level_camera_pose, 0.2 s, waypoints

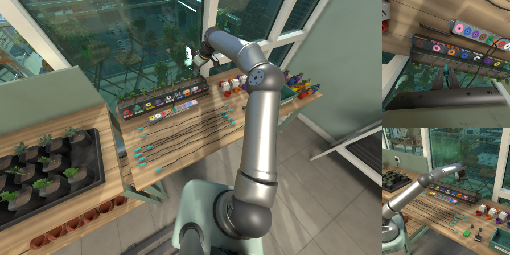R 29 454 721, -31 91 26, -64 0 -77, 13. Base. Head 11 56. Camera 669, 0 83 56, 100 0 0
R507613430469591526436500423013 B500500500 E500500

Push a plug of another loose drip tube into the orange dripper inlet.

R501617430465582544422500437000 E501500
